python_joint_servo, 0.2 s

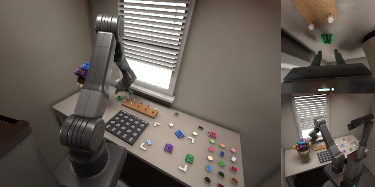R joints -5 52 81 52 37 85, 627 111 76, 29 50 -82, -87 50 0, 42. Torso joints 433. Base. Camera -203 -259 672, 81 19 -56, 26 -96 6
arm.servo_j([-0.079, 0.902, 1.420, 0.905, 0.653, 1.475])
arm.gripper.move(0.042)
torso.move(0.433)
base.move(0.000, 0.000, 0.000)

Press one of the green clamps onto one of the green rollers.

arm.servo_j([-0.076, 0.916, 1.417, 0.915, 0.648, 1.459])
